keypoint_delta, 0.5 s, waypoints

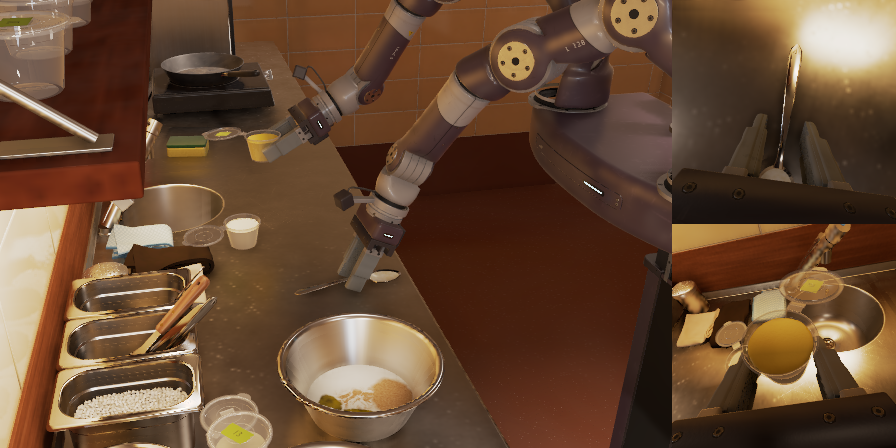R -135 522 1343, -84 49 -24, -27 1 96, 57. L 24 659 1088, -42 90 -12, -27 0 96, 37. Camera 676, 0 46 89, 100 0 0

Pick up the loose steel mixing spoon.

R501500500497499506501499494 L500504499501499496498500504
